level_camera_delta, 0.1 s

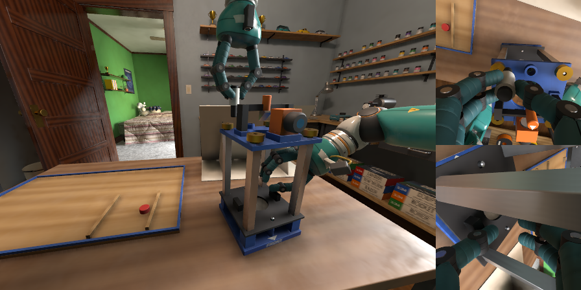R 127 186 307, -81 58 4, -58 -81 3, 22, tips 0 -20 145, 12 19 146, -12 19 146. L 38 -17 333, -3 100 -2, 95 3 32, 10, tips 0 14 145, 12 -14 146, -12 -14 146. Base. Head 19 17. Camera 283, 0 30 96, 100 0 0

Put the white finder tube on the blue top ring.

R500500500500500500503t500497501i500500500m500500500 L532505507501500500490t500477488i500519492m500520491 B500500500
